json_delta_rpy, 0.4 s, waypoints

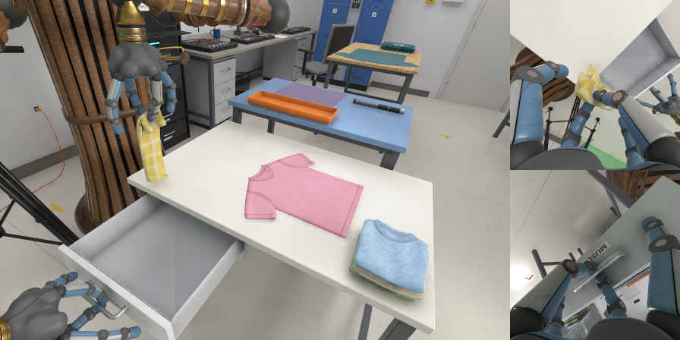R 748 -262 625, -27 73 -63, -22 59 78, 0, tips 0 -8 178, 115 0 177, -2 5 176, -116 0 177. L 505 -14 938, 2 1 -100, 94 35 2, 0, tips 0 8 179, 77 0 179, -1 -12 178, -91 0 182. Base. Camera 1191 -205 1231, -63 53 -57, 61 79 6

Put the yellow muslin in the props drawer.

{"right": {"position": {"x": 0.1, "y": -0.4, "z": 0.4}, "rotation": {"roll": -0.1, "pitch": 0.0, "yaw": 0.0}, "thumb": {"thumb_x": 0.0, "thumb_y": 23.1, "thumb_z": -16.7}, "index": {"index_x": 0.4, "index_y": 0.0, "index_z": -0.7}, "middle": {"middle_x": 1.6, "middle_y": -29.4, "middle_z": -23.4}, "ring": {"ring_x": 0.4, "ring_y": 0.0, "ring_z": 0.2}}, "left": {"position": {"x": 16.1, "y": -29.9, "z": -0.6}, "rotation": {"roll": 0.7, "pitch": -1.6, "yaw": -2.6}, "thumb": {"thumb_x": 0.0, "thumb_y": -25.0, "thumb_z": -18.5}, "index": {"index_x": -1.4, "index_y": 0.0, "index_z": -0.2}, "middle": {"middle_x": 1.0, "middle_y": 36.1, "middle_z": -27.5}, "ring": {"ring_x": 7.5, "ring_y": 0.0, "ring_z": -1.0}}, "base": {"forward": 0.2, "left": 0.0, "turn_left": 0.0}}
